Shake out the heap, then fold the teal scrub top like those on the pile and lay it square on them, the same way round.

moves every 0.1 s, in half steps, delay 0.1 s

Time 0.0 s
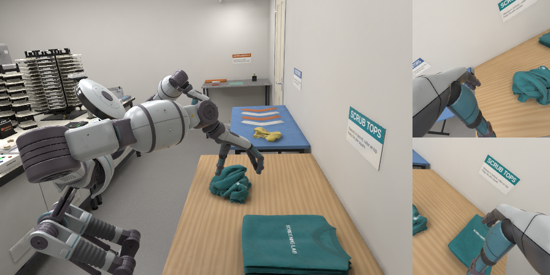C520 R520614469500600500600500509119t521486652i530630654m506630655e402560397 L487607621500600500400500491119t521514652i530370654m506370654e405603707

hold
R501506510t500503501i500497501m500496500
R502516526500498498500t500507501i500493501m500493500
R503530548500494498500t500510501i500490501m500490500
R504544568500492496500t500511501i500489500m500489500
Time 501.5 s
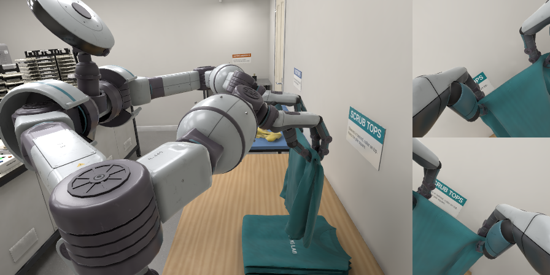C520 R569581422542591500591458499003t522542653i531565655m509566656e466551320 L575581476542591491412543519003t522460654i531436655m507437656e495549597

hold
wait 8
R510502499 L510502499
R522506497500500498500 L522506497
R536512496 L536512496500500498500
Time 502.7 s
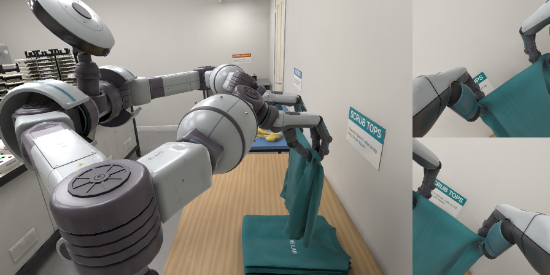C520 R570581422542591500591458499003t522542653i531565655m509566656e467551320 L576581476542590491412543519003t522460654i531436655m507437656e495549597

R546514495500500498500 L546514495
R553514493500500496500 L551514493498500496500
R550514495e515506513 L552514495e511506485
R548514495500500496500e515504513 L550514495498500496500
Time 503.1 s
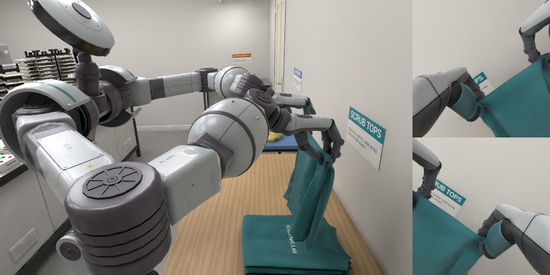C520 R579583421543590500590457499003t522542653i531565655m509566656e469554322 L584583475543590491412543519003t522460654i531436655m507437656e497552594

R548510495 L550510495498500496500
R551516493500500496500 L551514493498500496500
R553516493500500496500 L550516495
R551514493500500496500 L551516493498500496500
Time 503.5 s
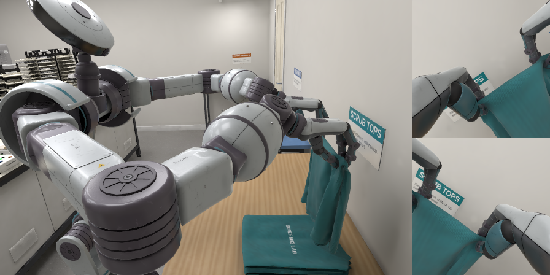C520 R589586420545589500589455499003t522542653i531565655m509566656e473555325 L595586474544589491413545519003t522460654i531436655m507437656e500553590

R548514495498500496500e517506515 L548516495e513508481
R542516495498500496500e513506513 L542516497498500496500e511506483
R536516496500500496500e511508513 L536514496
R532516496500500496500 L532516496498500496500
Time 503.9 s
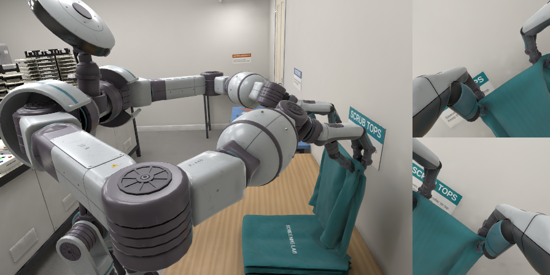C520 R599589419547588499588453500003t522542653i531565655m509566656e476557329 L605590473546588490414547519003t522460654i531436655m507437656e503555587

R532518494500500496500 L532516496498500496500
R532518494500500494500 L534518496498500496500
R532518496 L534518496500500496500
R526520498 L526520496500500496500
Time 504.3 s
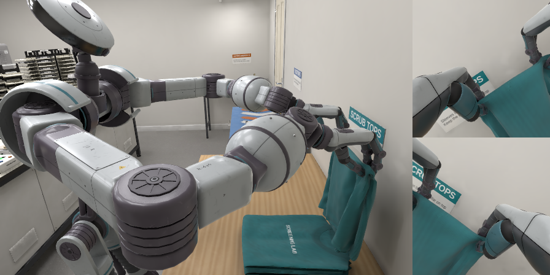C520 R606593418549587500587451499003t522542653i531565655m509566656e478559331 L612593472547587489415549518003t522460654i531436655m507437656e505558583

R520522499 L518522497
R514524497 L514524499
R512522499e506508506 L514524499
R512520499e504504504 L512520499e504504494
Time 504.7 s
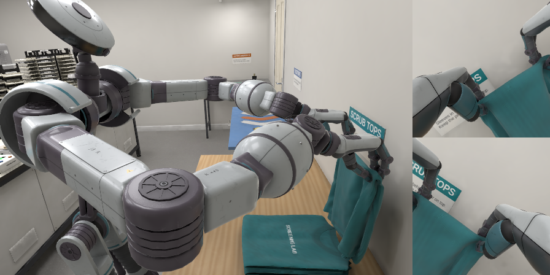C520 R610597418550587500587450499003t522542653i531565655m509566656e480562334 L616597471549587490415550518003t522460654i531436655m507437656e506561581

R510514499 L508514499
L504506500
R500502500
hold
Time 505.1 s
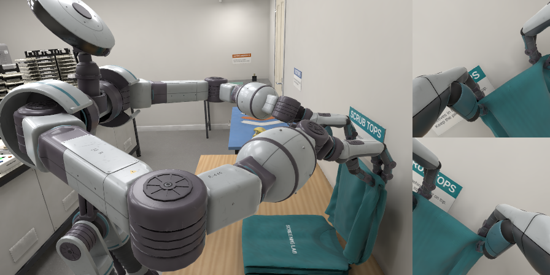C520 R613600417550587500587450499003t522542653i531565655m509566656e481563335 L618601471549587489415550518003t522460654i531436655m507437656e507561580

hold
hold
hold
hold
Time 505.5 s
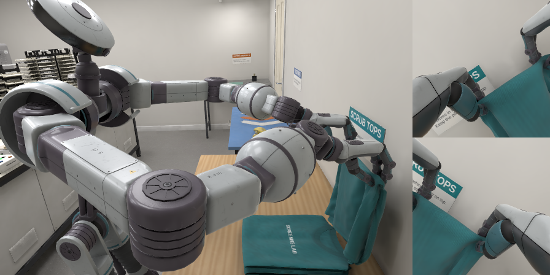C520 R612600417550587500587450499003t522542653i531565655m509566656e481563335 L618601471549587489415550518003t522460654i531436655m507437656e506561580

hold
L500498500
hold
hold
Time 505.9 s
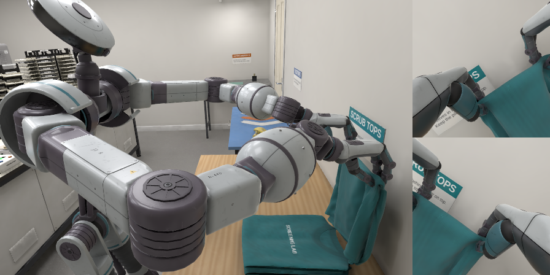C520 R612601417550587500587450499003t522542653i531565655m509566656e481563335 L618601471549587489415550518003t522460654i531436655m507437656e507562580

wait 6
R492502501 L492502501
R484506501500500498500 L484506501
R474510502i497473487 L474510502498500498500
R468512502500500496500 L468510502498500496500
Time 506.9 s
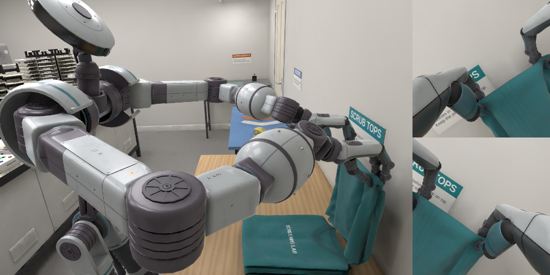C520 R611601418550587500587450499003t522542653i531565655m509566656e480564334 L617601471549587489415550518003t522460654i531436655m507437656e506562581

R464512502500500496500 L464512504498500496500
R462512502500500496500 L464512506500500496500
R462512506500500496500e481508485 L464512506500500496500e487508519
R464512506500500496500 L462514504498500496500e487508519
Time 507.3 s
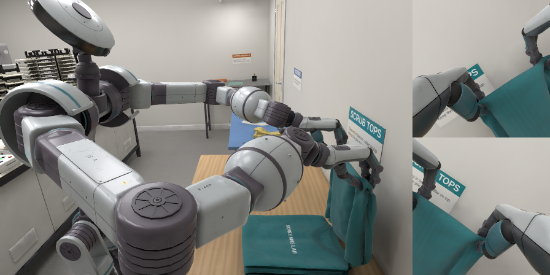C520 R604604418552585500585448499003t522542653i531565655m509566656e476567331 L610604472551585489417552518003t522460654i531436655m507437656e503565584

R464512504498500496500 L462514506498500496500
R462516504 L464516506498500496500
R462512506500500496500 L464510504498500496500
R464510504500500496500 L464510504500500496500
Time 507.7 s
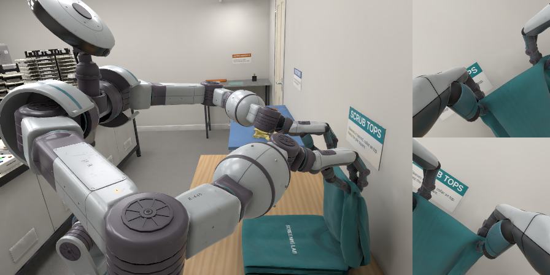C520 R597606419555584500584445500003t522542653i531565655m509566656e473570328 L603607473554584488418555518003t522460654i531436655m507437656e500568588

R464512504500500496500e481510487 L462512506500500496500
R464512504500500496500e483508489 L464512504498500496500
R464512504500500494500e481510489 L462512504498500496500
R462516506 L464514506500500496500
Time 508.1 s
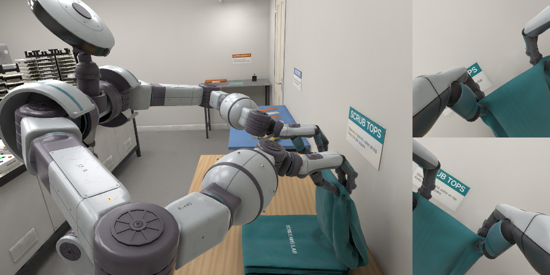C520 R589608420557582500582443499003t522542653i531565655m509566656e469572325 L595608473556582488420557517003t522460654i531436655m507437656e497571591

R464516506500500496500 L464514506498500496500
R466516504498500496500 L464516504498500496500e487512513
R464518504498500496500 L466518504498500496500
R464516504500500496500 L466516504500500496500
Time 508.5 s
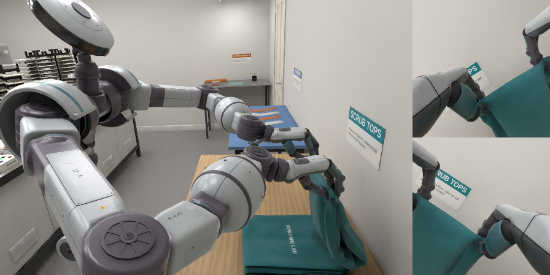C520 R582611421560580500580440499003t522542653i531565655m509566656e465575323 L588612474558580487422560517003t522460654i531436655m507437656e494574594

R466516504500500496500 L466516506500500496500
R466516504500500496500e485510491 L466516504498500496500
R472514504 L472514504498500496500
R480508503500500498500 L478510503
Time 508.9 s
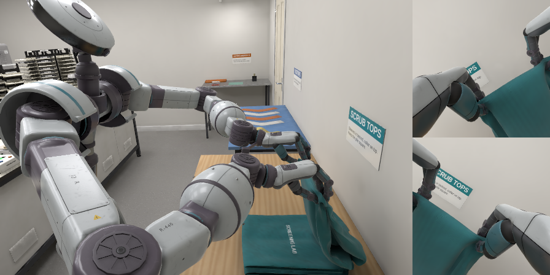C520 R575615421562578500578438499003t522542653i531565656m509566656e462579321 L581615475561578487423562517003t522460654i531436655m507437656e491577597

R490506501 L490504501
hold
hold
hold
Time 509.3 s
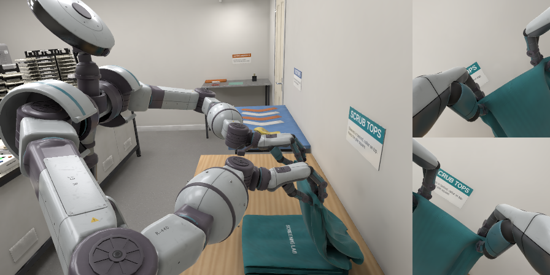C520 R572616422563578500578437499003t522542653i531565656m509566656e461580321 L578616475561578486424563516003t522460654i531436655m507437656e490578597

hold
hold
hold
R500498500
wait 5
R498500500 L498502500
R492504501500500498500 L492506501500500498500
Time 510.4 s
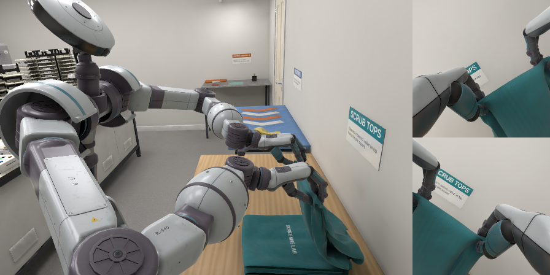C520 R572616422563578500578437499003t522542653i531565656m509566656e461580321 L578616475561578487424563517003t522460654i531436655m507437656e490578597

R484510501 L484510503e496502504
R474518502500500496500 L476516504498500496500e492508505
R468520504 L468520504e488514507
R464526504500500496500 L464528504498500496500e484520507
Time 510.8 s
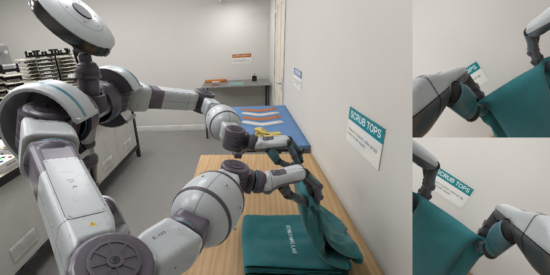C520 R569618422564577500577436499003t522542653i531565656m509566656e459581320 L575619476563577486425564516003t522460654i531436655m507437656e489579598

R464526504500500496500 L464524504498500494500
R466526506500500494500 L466526506
R466530506 L464528504500500496500
R466528504498500496500e486518495 L466528504498500496500
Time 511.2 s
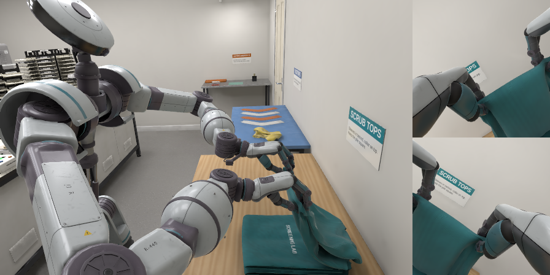C520 R562624423566575500575434499003t522542653i531565656m509566656e456585319 L567624477565575486427566516003t522460654i531436655m507437656e485583600

R468528502498500494500e486516495 L468530504498500494500
R468532502e484520497 L470532504
R470530504500500494500e482522499 L470530504498500494500
R468532504e482520501 L470530504
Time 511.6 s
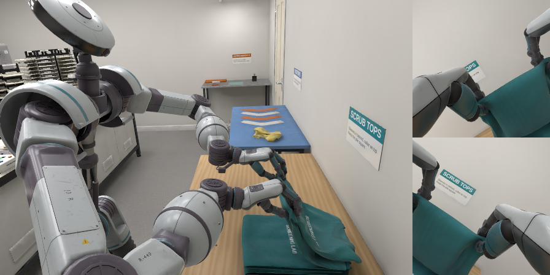C520 R555630423569573499573431500003t522542653i531565656m509566656e453589319 L561630477567573485429569515003t522460654i531436655m507437656e482588601

R468534504500500496500e484522501 L468534504498498496500
R470530504500500494500e484522499 L470532504498500494500
R470534504 L470534504
R470532504500500494500 L472530504498500494500e488518501
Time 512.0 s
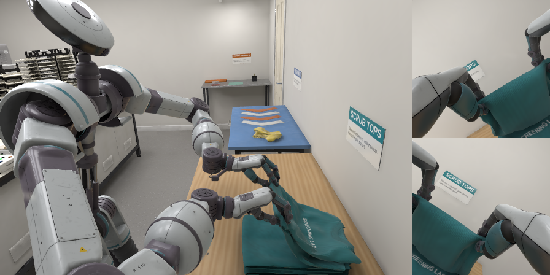C520 R549636424571570500570429500003t522542653i531565656m509566656e449594319 L555637478570570485432571515003t522460654i531436655m507437656e479592602

R472532504 L472532504e490518499
R472536502498500496500 L472538504500500496500e488522499
R472534502498500496500 L474534502500500496500e486522499
R472534504500500494500 L472534502498500496500e486522497
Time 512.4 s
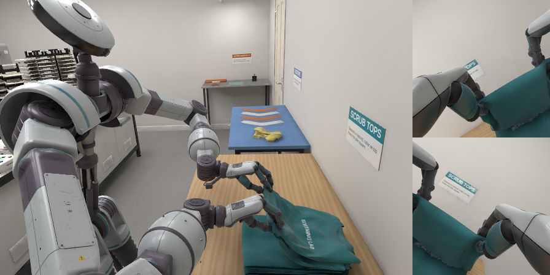C520 R543643425573568499568427500003t522542653i531565656m509566656e446598319 L549643479572568484434573515003t522460654i531436655m507437656e477596602

R472534504500500494500 L472534504498500496500e488520497
R472538504500500496500 L472538504498500496500
R474532502500500496500 L476530502498500494500
R480526503500500496500 L478526503
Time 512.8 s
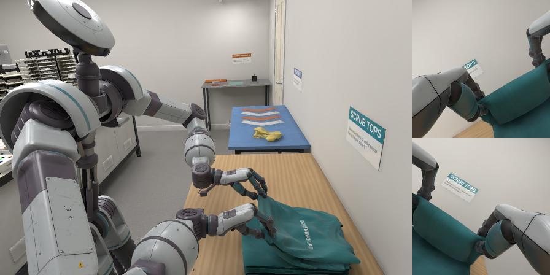C520 R538650426576565500565424500003t522542653i531565656m509566656e443603320 L544650479574566484436576514003t522460654i531436655m507437656e474600602

R484522501 L482522501
hold
R496504500
hold
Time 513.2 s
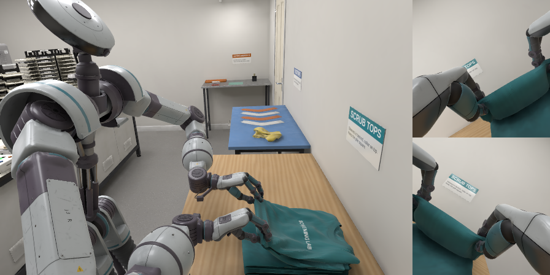C520 R535653426577564500564423500003t522542653i531565656m509566656e441606320 L541653479575565484437576514003t522460654i531436655m507437656e472603602

hold
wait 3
R496504500 L496504502500500498500
R492510499500500498500e500500502 L492510501
R486516501 L486518503498500498500
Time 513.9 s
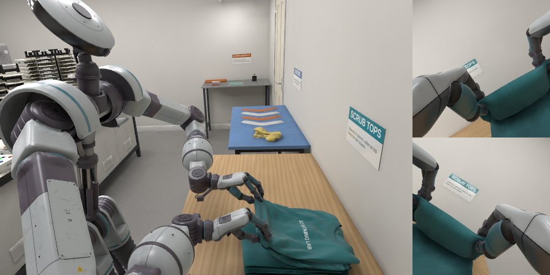C520 R535653426576564500564424499003t522542653i531565656m509566656e441606320 L541653479575564484437576514003t522460654i531436655m507437656e472603602

R484518503500500496500 L484520501
R482524505 L480524503500500498500
R482524503 L482522501500500496500e496512496
R482522501500500498500 L482520503
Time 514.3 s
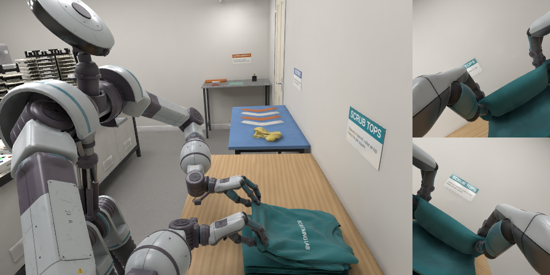C520 R532657426578563500563422499003t522542653i531565656m509566656e440608321 L537658480575564483438577513003t522460654i531436655m507437656e470606601

R480524501 L482524503498500498500
R482522503500500496500 L482524503
R482522503 L482524503500500496500
R482524503498500496500e498510506 L482522503500498496500
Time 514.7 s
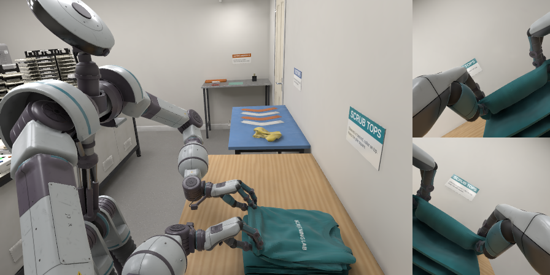C520 R528662426579562500562421499003t522542653i531565656m509566656e438611322 L534662480576562483439578513003t522460654i531436655m507437656e469608601

R482522503 L482522503498498496500
R482522503500500496500 L482522501498500496500
R482522501 L482524501
R484520501500500498500 L484520501500500498500e498510496
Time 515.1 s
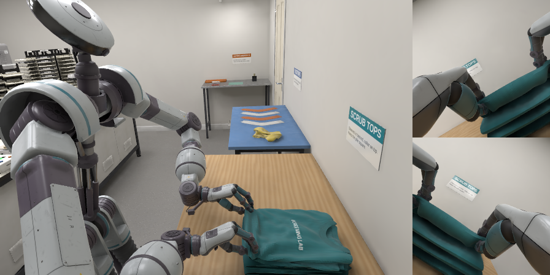C520 R525666427580560499560420500003t522542653i531565656m509566656e437613323 L530666480578560483441580512003t522460654i531436655m507437656e467611600

R488512501 L488512501e502506496
R494508502500500498500 L494506500500500498500
hold
hold
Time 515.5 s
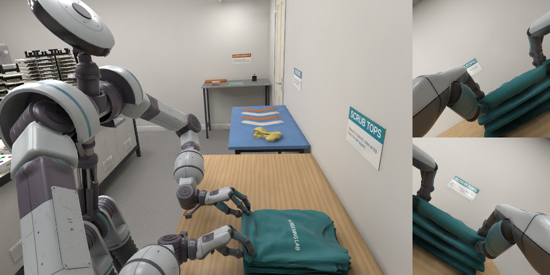C520 R522669427581559499559419499003t522543653i531566656m509566656e436615324 L528669481579559483442581512003t522460654i531436655m507437656e466613599

hold
hold
Rt504536486i497474488 Lt503461484i497527487m500514492
Rt502524492i498485493m498494495 Lt502473490i498515493m499504495
Rt500500499i499509500m498512499 Lt500496497i499492499m500488498
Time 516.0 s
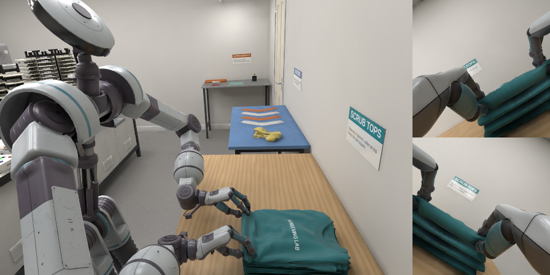C520 R522669427581559500559419499003t522543653i531566656m509566656e436615324 L528669480579559483442581513003t522460654i531436655m506437656e466613599

Rt500485500i499517499m498520499 Lt499512500i499477500m501479500
Rt500481500i499522500m499518499 Lt499517500i500477500m501476500
Rt500479500i499522498m499517499 Lt499519501i500477498m501479500
Rt499480500i500511499m499508499 Lt500512500i500491499m501490500
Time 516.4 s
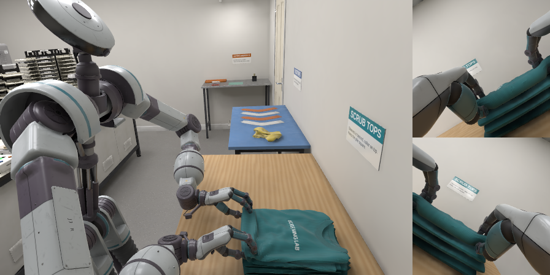C520 R522669427581558500558419499024t522538652i530580655m506583655e436615324 L528669480579559483443581513028t521466653i530417655m505419655e466613599

Rt499483500i500503499m500504500 Lt500509500i500498499m500498500
Rt499485501
Rt499485502
Rm500499500
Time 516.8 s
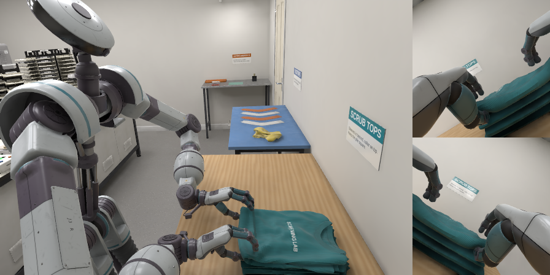C520 R522668427581559500559419499043t522528651i530591654m506591654e436615324 L528669481579559483443581512045t521474652i530409654m506409655e466613599

R500506498t499486502 L502500500t500505501
R502504498t499486502 L504500500
R504504498t499485502 L504498500
R504502498 L506496500t500504501
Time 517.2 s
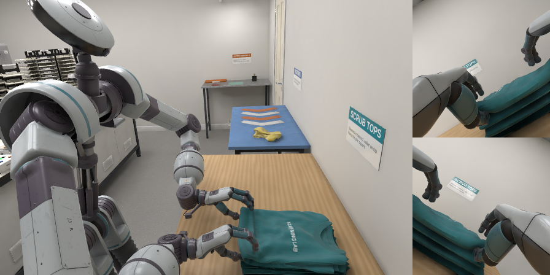C520 R522668427581559500559419499044t522527652i530591654m506590654e436615324 L528669481579559483443581512046t522476653i530409654m505410655e466613599

R506502498 L506496498
R506500498 L506494498t499502501
R508500499 L506494498
R508500499t498489501 L508494499t499499500
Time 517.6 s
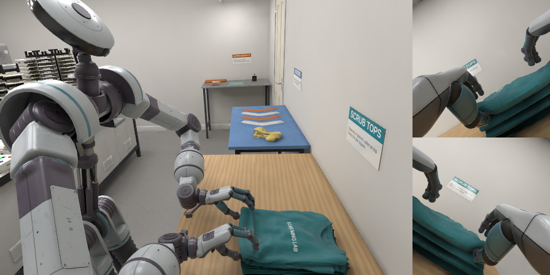C520 R523667427581559500559419499046t522524653i530591654m506590654e436615324 L528668480579559483442581513048t522478654i530409654m505410655e467613599

R508500499 L506496498t500497500
Rt498492501 L504496498t500496499
R506502498 L504496498
R506502498t499495500 L504496498
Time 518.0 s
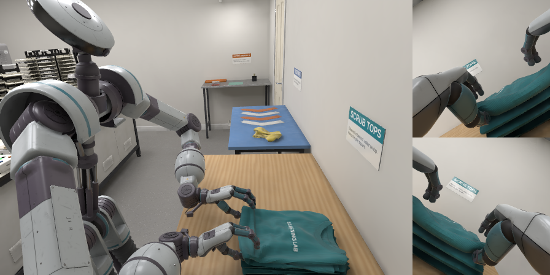C520 R523666427581559500559419499049t521521654i530591654m506590654e436614323 L529667480579559483443581513047t521476654i530409654m505410655e467612599

R506502498t499496500
Rt499498500
Rt499498500
Rt499499500
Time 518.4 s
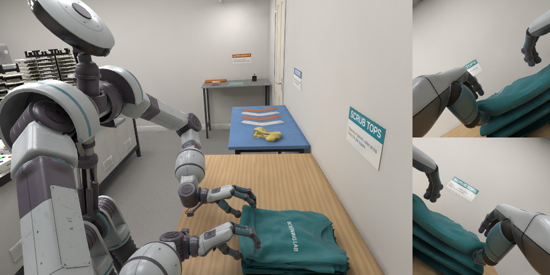C520 R524666427581559500559419499049t521521654i530591654m506590654e436614323 L530666480579559483443581513045t521475653i530409654m505410655e467612599

Rt499500500
Rt499500500
Rt500501499
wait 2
Rt500500501
hold
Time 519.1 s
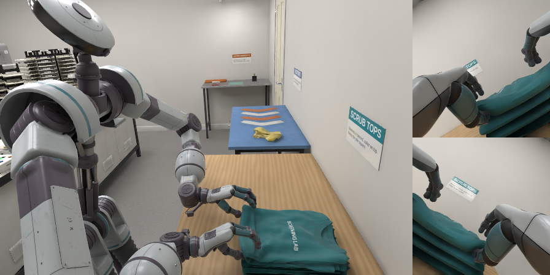C520 R524666427581559500559419499046t521524653i530591654m506590654e436614324 L530666480579559483443581513045t521475653i530409654m505410655e467612599

hold
R500500500 L498500500
R498498500 L496498502
R494496500t500499499 L494494502
R488496501 L490494501
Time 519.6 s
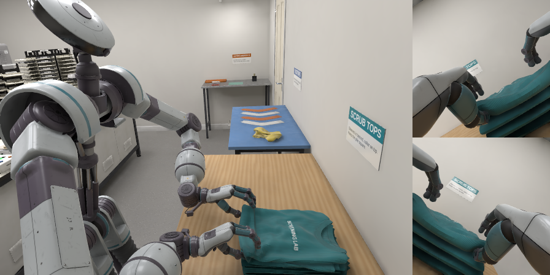C520 R524666427581559500559419499045t521525654i530591654m506590654e436614323 L530666480579559483443581513045t521475653i530409654m505410655e467612599

R484496503e498496498 L484496501
R480498503t500501500e498496498 L478498503
R478498503 L476498504
R474502502 L476502504
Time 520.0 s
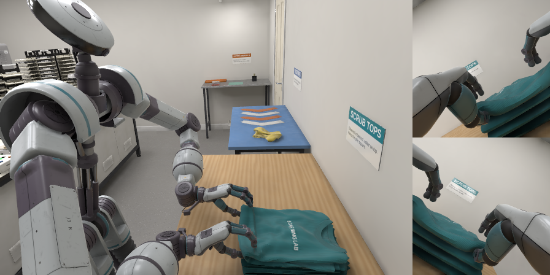C520 R521665428581559500559419499045t521525653i530591654m506590654e436613323 L526665481579559483443581512045t521475653i530409654m505410655e466612600

R472498504 L474500502
R472498504 L472498502e496502504
R470498504 L470498504e496500504
R468494504500500502500 L470494504500500502500
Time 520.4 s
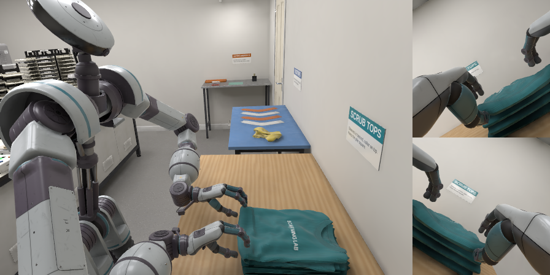C520 R515665428581559500559419499044t521526653i530591654m506590654e433614322 L520665481579559483443581513045t521475653i530409654m505410655e464612601

R466484504500500506500 L466486506502500506500
R462478506499500512500 L462476506501500512500
R464466506501500514500e493480484 L464464504503500514500
R468456504501500516500e499474482 L468456502503500516500
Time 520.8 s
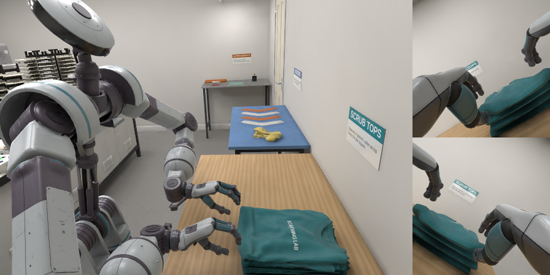C520 R507662429578563499563422500044t521526653i530591654m506590654e430614321 L513662482576563483438577513045t521475653i530409654m505410655e462611604

R476448502501500518500 L476450502505500516500
R480448503499500518500 L480448503505500516500e507472516
R486454501499500514500 L484452503503500514500
R490466501499500510500 L488466501501500510500
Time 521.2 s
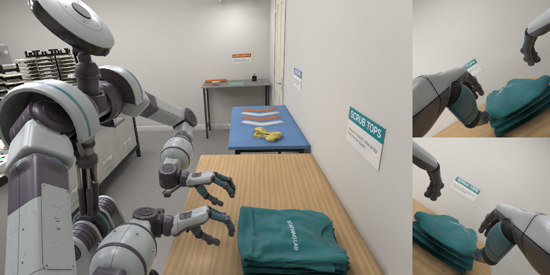C520 R502652430570572499572430500044t521526653i530591654m506590654e430609317 L508652483568572486430570515045t521475653i530409654m505410655e461607607

R494482502500500506500 L494484500502500506500
hold
hold
hold
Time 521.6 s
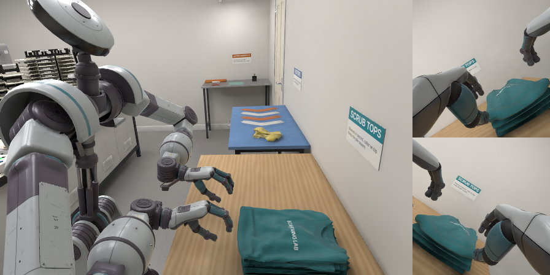C520 R501649430567574499574433500044t521526653i530591654m506590654e430607316 L507649483565574486427567516045t521475653i530409654m505410655e462604608

hold
R510508497502500506500 L510508499502500506500
R520516493501500512500 L520516499503500512500
R535524488501500522500 L536524498505500520500
R543530487500500528500e524470494 L544530497504500526500e526476496
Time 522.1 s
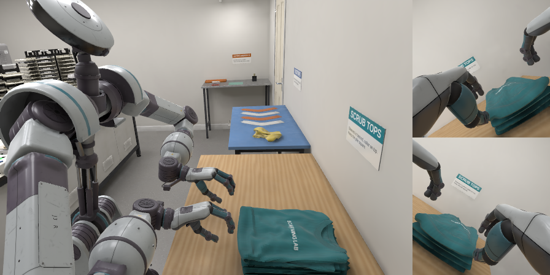C520 R503650429564577500577436499044t521526653i530591654m506590654e431606316 L508650483562577487425564516045t521475653i530409654m505410655e463604608

R545530485500500528500e528468494 L546532495504500526500e530474494
R539534486500500524500e524476496 L540532497504502524500
R527536492 L526536498
R516534497 L516534499502500506500
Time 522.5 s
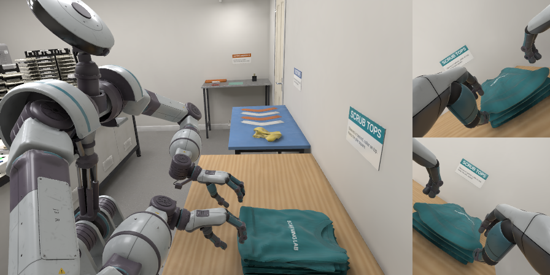C520 R510657427549587499587451499044t521526653i530591654m506590654e436601315 L517657482548587489415549518045t521475653i530409654m505410655e468599607

R508534501500500502500 L508534499
R506532500 L508532499
R504528500 L504530500
R502526500 L500526500
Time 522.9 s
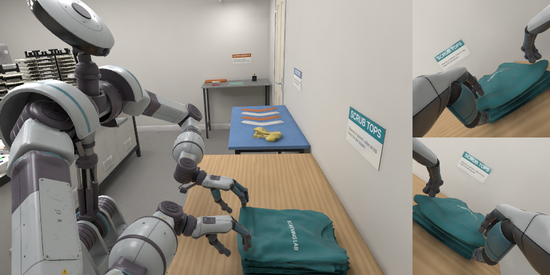C520 R513664426547588500588453499044t521526653i530591654m506590654e436603317 L519664482546588490414547518045t521475653i530409654m505410655e468602605

R498522500 L498520500
R496520500e500502502 L496520500e500504496
R496518500e500502502 L496520502e502502496
R498518500e500504502 L498518500
